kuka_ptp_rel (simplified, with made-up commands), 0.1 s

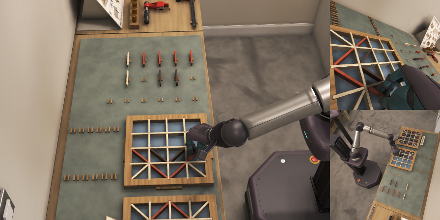R joints -70 41 -54 90 -8 50 80, 554 189 47, 4 -3 -100, 68 -73 5, 1, tips 15 39 124, 24 55 125, 6 55 125, -10 43 56, -22 42 51. Torso joints 570. Base. Camera 658 1020 1254, -1 -64 -77, -100 3 -2

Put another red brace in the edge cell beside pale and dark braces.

PTP_REL {A1 -0.10, A2 0.14, A3 -0.02, A4 0.32, A5 -0.05, A6 -0.24, A7 0.15}
GRIP(0.0)
